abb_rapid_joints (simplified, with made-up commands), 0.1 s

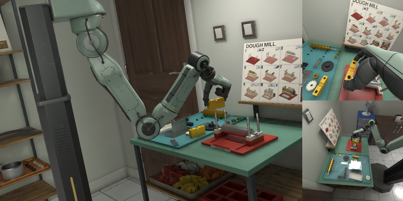R joints 16 17 122 29 -105 6, 592 -5 955, -2 37 -93, 100 3 -1, 53, tips 19 7 149, 20 104 150, 8 54 76, -13 51 67. Torso joints 590. Base. Camera -165 -1314 1300, 31 93 -20, 92 -35 -16
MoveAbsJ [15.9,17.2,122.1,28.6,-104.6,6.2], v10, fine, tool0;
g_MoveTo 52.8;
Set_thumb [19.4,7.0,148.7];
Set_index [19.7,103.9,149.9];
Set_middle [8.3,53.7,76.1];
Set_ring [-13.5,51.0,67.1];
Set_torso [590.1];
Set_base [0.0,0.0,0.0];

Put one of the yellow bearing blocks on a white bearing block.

MoveAbsJ [18.7,21.7,114.3,35.5,-105.8,-2.9], v400, fine, tool0;
g_MoveTo 37.5;
Set_thumb [20.5,29.0,147.6];
Set_index [21.4,82.4,148.7];
Set_middle [8.3,53.8,76.2];
Set_ring [-13.5,50.8,67.4];
